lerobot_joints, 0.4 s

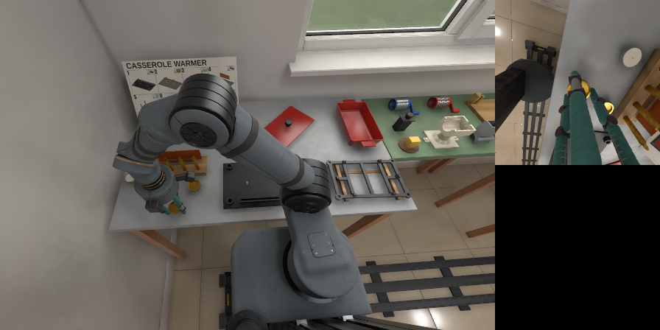R joints -5 -75 37 102 -13 48 -81, 282 388 839, 0 0 -100, 52 85 0, 45. Torso joints 700. Base. Head -4 58. Camera 9 164 1520, 53 -4 -85, -7 -100 0
{"j1.pos": -5.4, "j2.pos": -74.6, "j3.pos": 36.8, "j4.pos": 101.9, "j5.pos": -12.7, "j6.pos": 48.3, "j7.pos": -81.2, "grip.pos": 35, "t1.pos": 700.2, "forward.pos": 0.0, "left.pos": 0.0, "turn_left.pos": 0.0, "pan.pos": -4.1, "tilt.pos": 58.1}

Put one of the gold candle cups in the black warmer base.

{"j1.pos": -6.7, "j2.pos": -73.2, "j3.pos": 32.9, "j4.pos": 101.1, "j5.pos": -14.3, "j6.pos": 54.0, "j7.pos": -83.0, "grip.pos": 30, "t1.pos": 700.2, "forward.pos": 0.0, "left.pos": -0.1, "turn_left.pos": 0.0, "pan.pos": -4.1, "tilt.pos": 58.1}
